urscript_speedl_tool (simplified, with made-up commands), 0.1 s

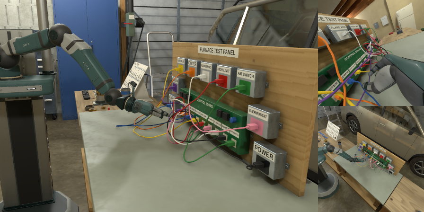R 27 314 1119, 87 39 30, 34 -3 -94, 13, tips 15 27 125, 15 66 125, 6 44 74. Base. Camera 395, 0 24 97, 100 0 0

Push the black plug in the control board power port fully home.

speedl(in_tool([0.031, 0.015, 0.150, 0.06, 0.02, -0.03]), a=5)
rq_move(221)
set_thumb([0.000, 0.000, 0.000])
set_index([0.000, 0.000, 0.000])
set_middle([0.000, 0.000, 0.000])
set_base([0.000, 0.000, 0.00])
